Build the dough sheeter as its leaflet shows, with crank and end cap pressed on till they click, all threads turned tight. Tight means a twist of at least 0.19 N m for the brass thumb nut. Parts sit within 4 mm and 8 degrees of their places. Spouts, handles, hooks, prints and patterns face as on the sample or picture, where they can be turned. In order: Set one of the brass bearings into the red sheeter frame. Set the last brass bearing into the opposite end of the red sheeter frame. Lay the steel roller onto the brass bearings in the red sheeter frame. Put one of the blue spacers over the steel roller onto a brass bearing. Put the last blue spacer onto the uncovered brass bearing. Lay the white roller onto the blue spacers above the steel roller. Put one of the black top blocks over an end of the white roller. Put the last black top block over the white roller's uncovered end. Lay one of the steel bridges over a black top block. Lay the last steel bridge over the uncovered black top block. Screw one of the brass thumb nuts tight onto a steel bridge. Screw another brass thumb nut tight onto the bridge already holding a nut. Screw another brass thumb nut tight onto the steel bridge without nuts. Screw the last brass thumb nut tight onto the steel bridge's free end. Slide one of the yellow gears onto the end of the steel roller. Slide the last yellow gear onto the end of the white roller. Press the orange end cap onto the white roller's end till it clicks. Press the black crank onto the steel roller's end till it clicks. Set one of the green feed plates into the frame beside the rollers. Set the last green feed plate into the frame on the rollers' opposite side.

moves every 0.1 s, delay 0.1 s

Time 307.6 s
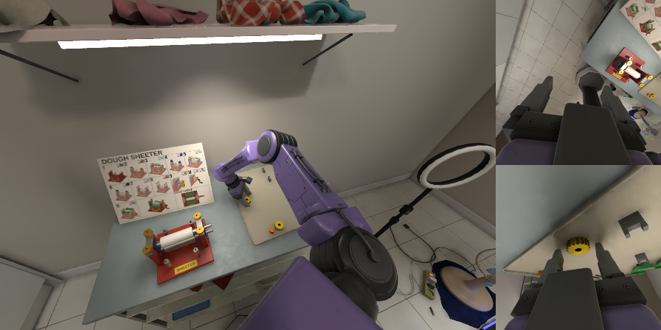C542 R501676378550587493513500599063e519569343 L360564271500600500574500568094e411518205 E458542

R500500500500500500460
R500500500500500500460
R500500500500500500490
R500500500500500500490
R500500500500500500490
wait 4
R501494500
R501487500
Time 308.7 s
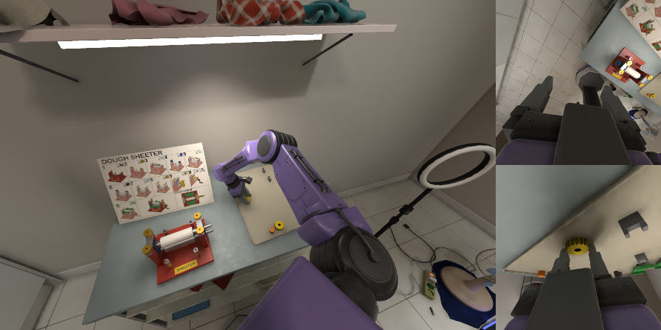C542 R501676378550587493513500599039e519569343 L360564271500600500574500568094e411518205 E458542

R500473500e510481500
R500460499e514472498
R498447497500499502500e521463497
R497443495500498505500
R494450490499496512500
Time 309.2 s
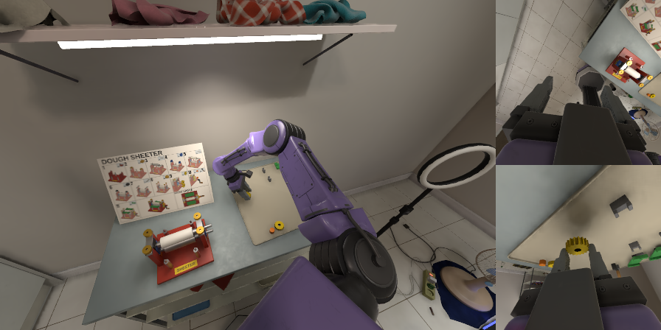C542 R501661377548588494512500599039e527556342 L360564271500600500574500568094e411518205 E458542

R492463485499495518500
R487481478499492527500
R482495472499490534500
R476505464497487543500e589518496
R473508458495485549500e599543492
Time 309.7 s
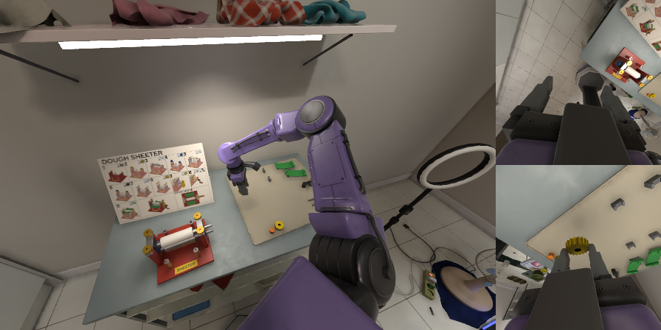C542 R495649369515599497501503600039e553548340 L360565271500600500574500568094e411518205 E458542

R470508453493484553500e599567485
R470506451492484554500
R473505454491485550500
R477505458490487546500
R481506464491489539500
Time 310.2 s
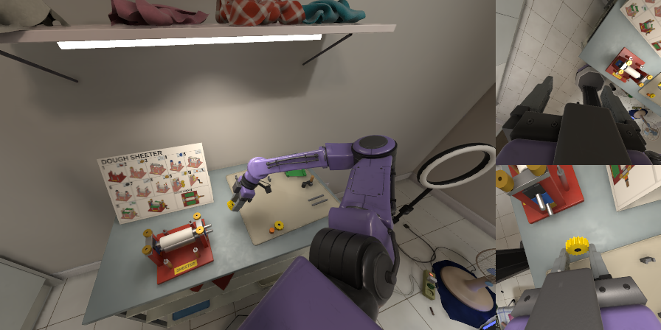C542 R482652349444581481473504596039e586576332 L360564271500600500574500568094e411518205 E458542

R483508470492491532500
R481518477495494522500
R478529482496496514500
R477535486498498507500
R479534489
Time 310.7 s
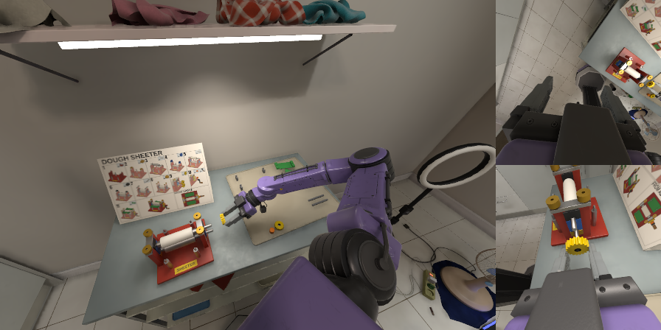C542 R475657338421552467462500592039e582578335 L360564271500600500574500568094e411518205 E458542

R484525492
R490517495
R495509497
R498505499
hold
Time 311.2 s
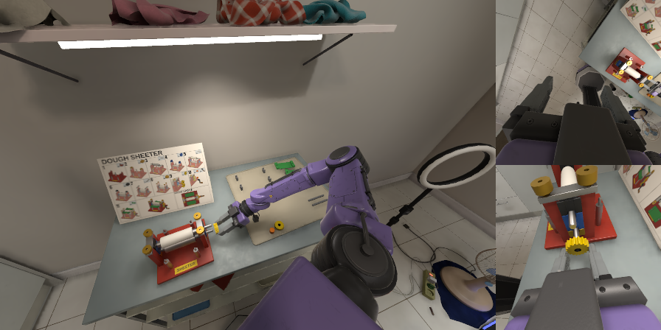C542 R468667334420550466461500592039e572582341 L360564271500600500574500568094e411518205 E458542

hold
hold
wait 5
R498499499
R496499499
R495499498
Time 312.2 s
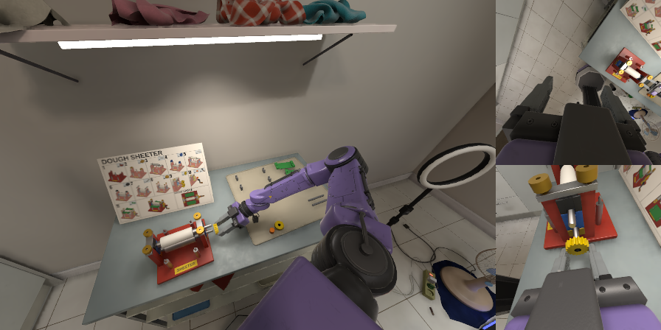C542 R468667334420550466461500592039e571582341 L360564271500600500574500568094e411518205 E458542

R494500498
R492500496
R490500496
R489500495
R488500495
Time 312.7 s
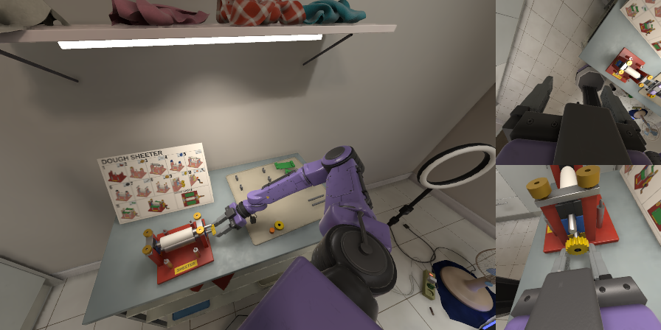C542 R464667333420550466461500592039e568583342 L360564271500600500574500568094e411518205 E458542

R489500495
R491499496
R494499498
hold
hold
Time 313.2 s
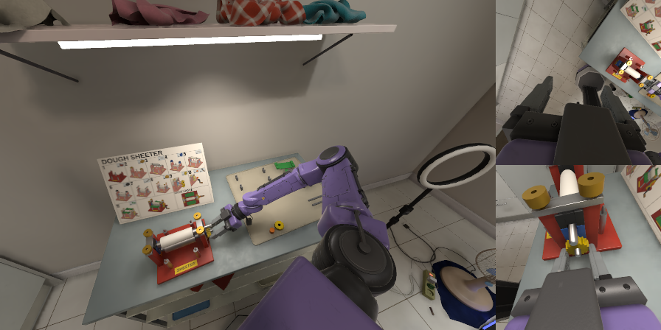C542 R460667331420550466461500592039e566583343 L360564271500600500574500568094e411518205 E458542

hold
R501500500500500500511
hold
hold
hold
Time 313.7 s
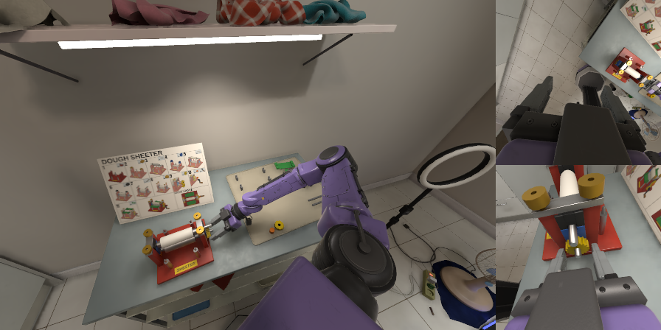C542 R460667331420550466461500592050e566583343 L360564271500600500574500568094e411518205 E458542

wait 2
R505500502
R511499504
R519495508
R524488510
R521474509
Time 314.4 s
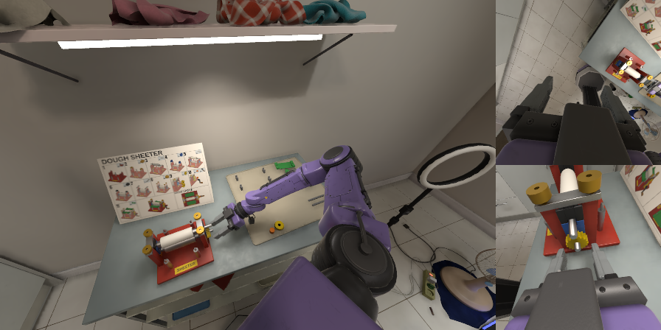C542 R465667333420550467461500592050e569582342 L360564271500600500574500568094e411518205 E458542

R515461506
R508453504500502498500
R507455504499505495500
R509468506498509490500
R512482508498513486500
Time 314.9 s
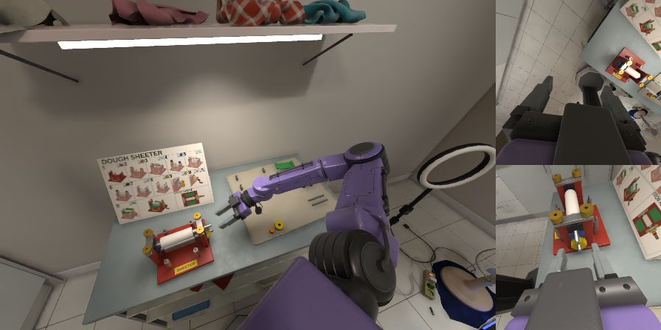C542 R471649336421554470466503594050e583574335 L360564271500600500574500568094e411518205 E458542

R516493511497517482500
R525499516496524475500
R535503520493531468500
R544505521491535463500
R547505518488537461500
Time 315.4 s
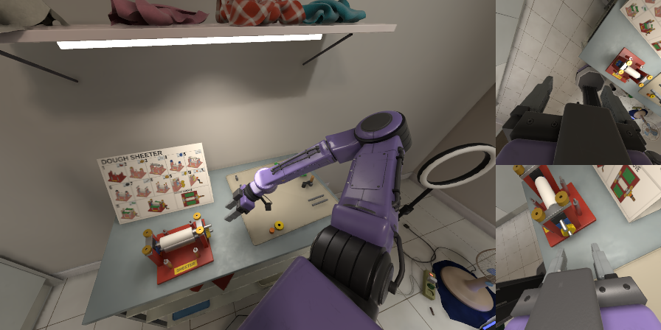C542 R481648341437576489501515599050e577552333 L360564271500600500574500568094e411518205 E458542

R548504514485537461500
R549503511482537463500
R550503507478536465500
R551502502475536467500
R551501498471536469500
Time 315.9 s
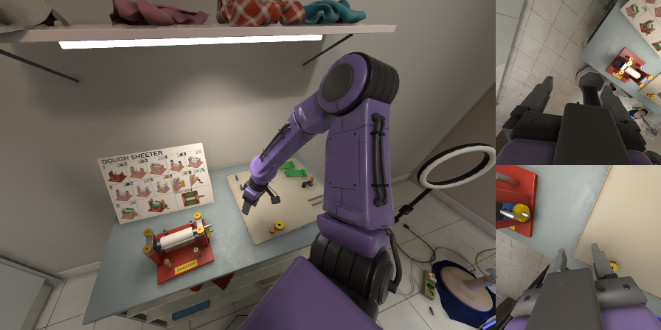C542 R503649347482598488562521575050e545524324 L360564271500600500574500568094e411518205 E458542

R550500494469536472500
R548499491466536476500
R546499489465536479514
R543502489467534483500
R538508490470531486500
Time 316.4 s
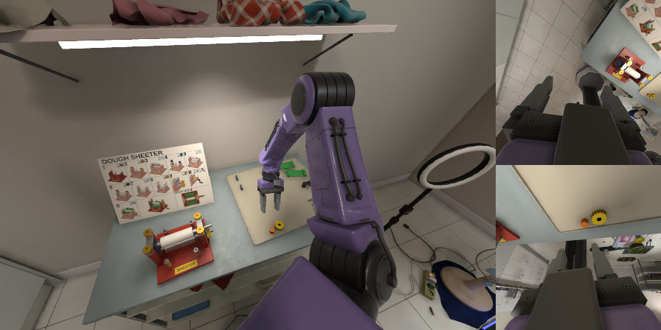C542 R526649344500581442598511515064e534533332 L360564271500600500574500568094e411518205 E458542

R529520491476524490500
R521531493482517492500
R511536495490510496500
R506534498495506498500
R502524499
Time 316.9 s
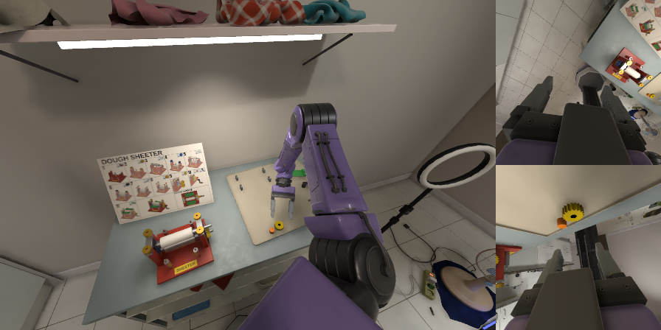C542 R535661341490564424599500487064e539552342 L360564271500600500574500568094e411518204 E458542

R500516499
hold
R499503500
hold
R500500501
hold
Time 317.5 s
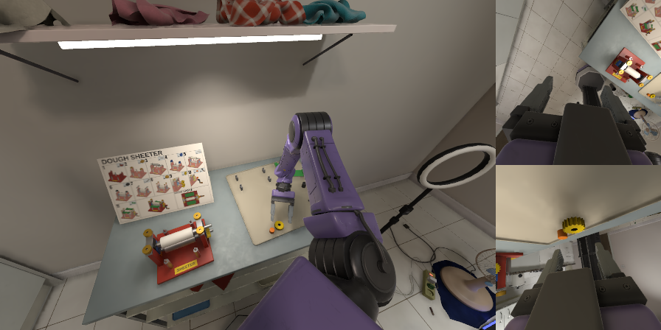C542 R535665342490564424599500487064e539555344 L360564271500600500574500568094e411518205 E458542

hold
hold
R500505500
R499511500
R499520500
R500525500
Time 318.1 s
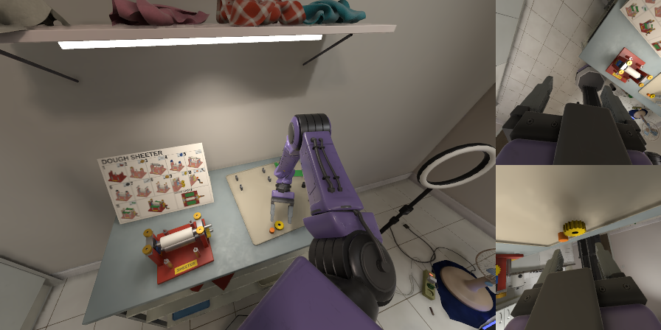C542 R535668342490564424599500487064e539558345 L360564271500600500574500568094e411518205 E458542

R500523500
R500516500
R500508500500500500500
hold
hold
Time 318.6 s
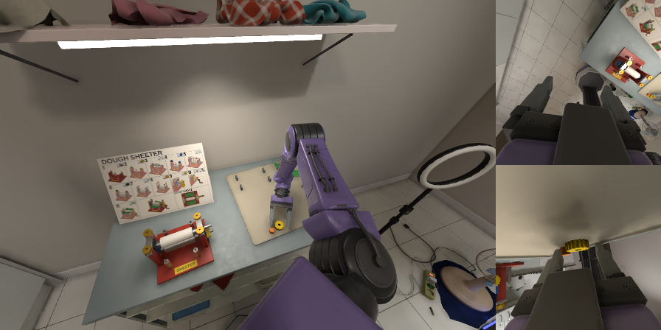C542 R535675342490564424599500487064e538564346 L360564271500600500574500568094e411518205 E458542

hold
R500500500500500500460
R500500500500500500460
R500500500500500500460
R500500500500500500490
R500500500500500500490
R500500500500500500490
hold
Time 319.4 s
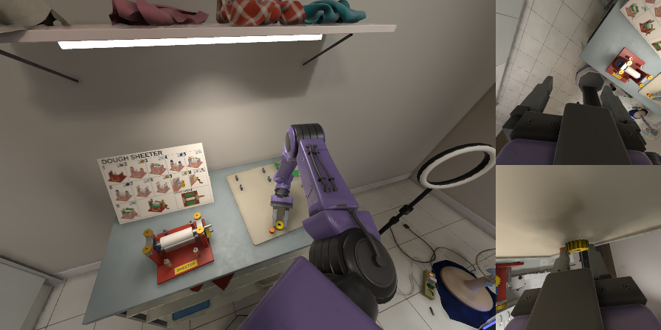C542 R535675342490564424599500487038e538565346 L360564271500600500574500568094e411518205 E458542

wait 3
R500494500
R500487500
R500473500
R499462499501499500500
R497449499502497501500
R494443499505493502500
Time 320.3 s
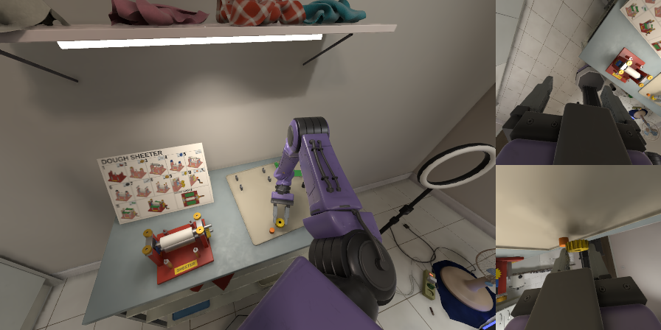C542 R535665342490565425599501487038e539553343 L360564271500600500574500568094e411518205 E458542

R489449501510486504500
R483462502515479506500
R475481502521470509500
R468496504526464512500
R462505504528460516500
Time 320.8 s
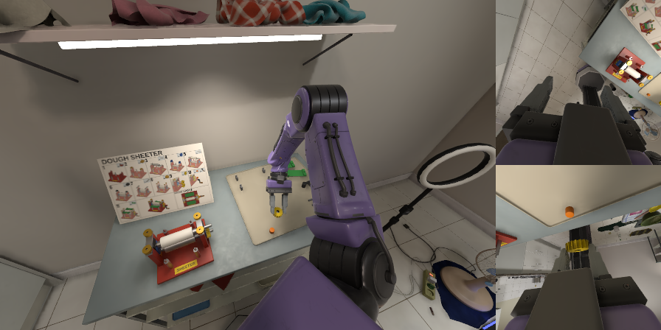C542 R528648342503579439598509517038e533532331 L360564271500600500574500568094e411518205 E458542

R460508504529459519500
R457508503527459523500
R456508502525458526500
R454508501522458529500
R453507499520458531500
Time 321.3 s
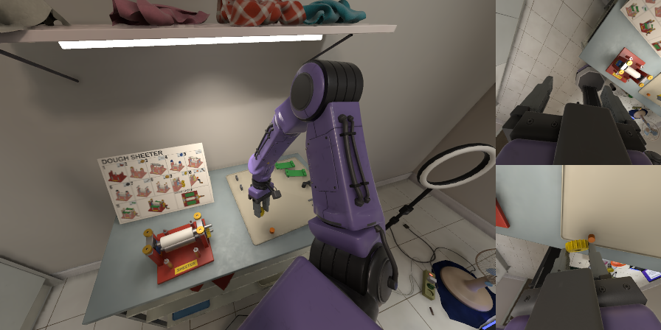C542 R510652344500598479563516576038e535524324 L360564271500600500574500568094e411518205 E458542

R452507496517459533500
R452506494514459534500
R453505492510459534500
R455505490508460534500
R457505488505465530500
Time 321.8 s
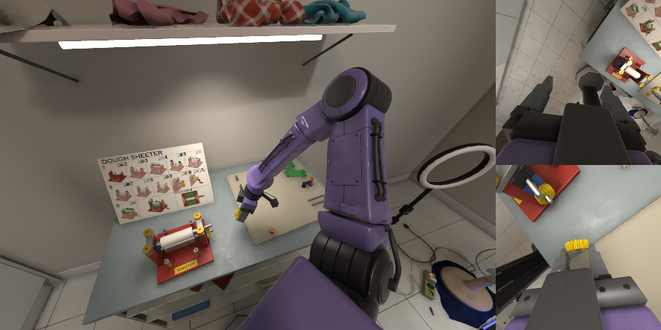C542 R491654342464593490504512599038e553533331 L360564271500600500574500568094e411518205 E458542

R460505487504472525500
R464504488502482516500
R468504489501490509500
R476503491
R484502493
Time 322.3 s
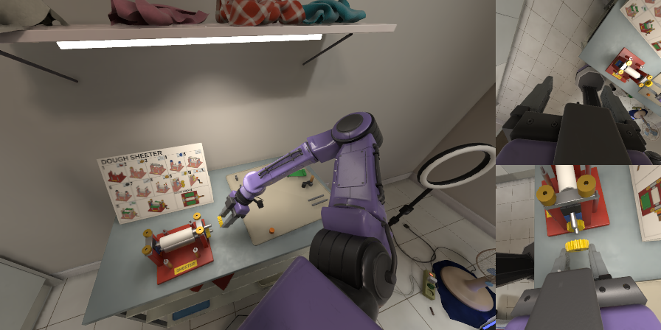C542 R473656336442578476462500592038e566556340 L360564271500600500574500568094e411518205 E458542

hold
R498501499
hold
hold
hold
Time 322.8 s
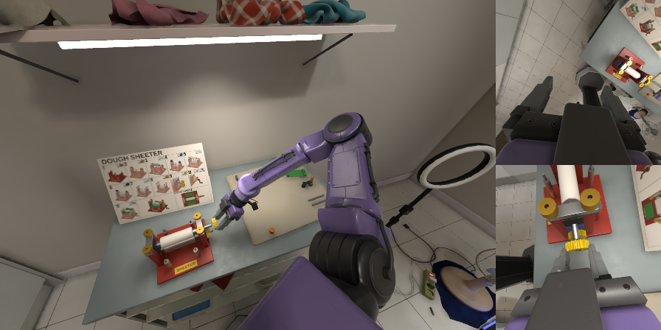C542 R469656334441577475461500592038e562557341 L360564271500600500574500568094e411518205 E458542

hold
hold
hold
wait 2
R498500499
R496500498
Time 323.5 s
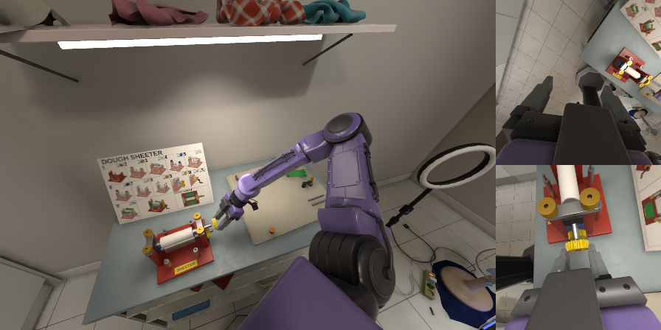C542 R469657334442577475461500592038e562557341 L360564271500600500574500568094e411518205 E458542

R495500498
R494500497
R493500497
R490500496
R488500495
